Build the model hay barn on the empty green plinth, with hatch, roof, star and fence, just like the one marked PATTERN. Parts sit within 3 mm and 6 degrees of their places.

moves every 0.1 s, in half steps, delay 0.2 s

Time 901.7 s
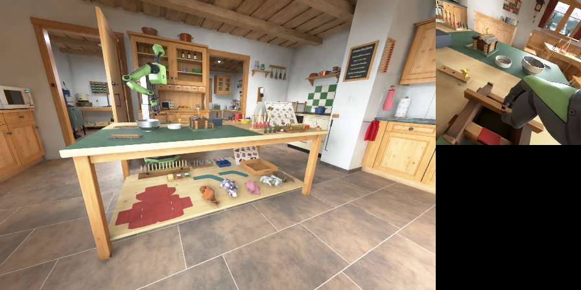C515 R337523663522597511538502408007t516534624i524557625m506557625r490543556e252442682

hold
R501504498500498500500
R502504496
R503506497500498500500
hold
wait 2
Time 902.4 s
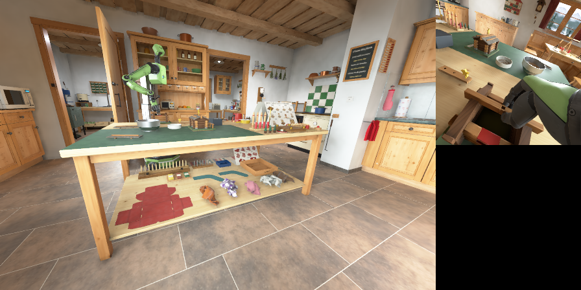C515 R337523663522597511540502408007t516534624i524556625m506556625r490543556e252442681

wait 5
Rt500507498i499496499m500496498
Rt500501500i500499500m500499500
Rt500499500i500502500m500502500
Rt500498500i500503500m500503500
Rt500497500i500504500m500504500
Rt500494500i500507500m500507500r500499502
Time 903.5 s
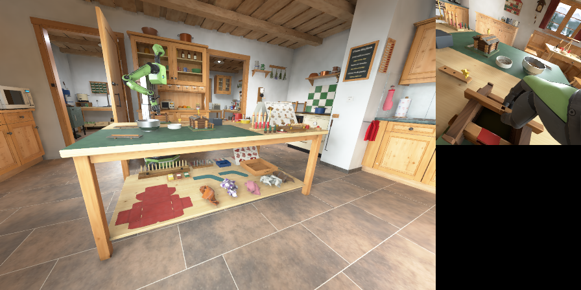C515 R337523663522597511540502408010t515533624i524557625m507557625r490543556e252442681

Rt500495500i500506500m500507500r500499505
Rt500498500i500505500r500499505
Rr500499506
Rr500499505
R500500500r500499504
